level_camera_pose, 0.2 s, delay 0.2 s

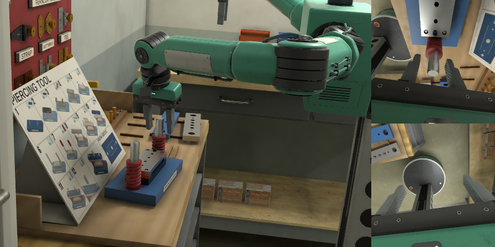R 139 225 1873, 0 100 0, 16 1 99, 110. L -37 431 1295, 10 96 25, -92 0 38, 47. Base. Camera 566, 2 31 95, 100 -6 0
R535556718500600500516501599110 L491608574510596525408500538047 B500500500

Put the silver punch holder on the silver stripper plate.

L492595578508597522406500535052
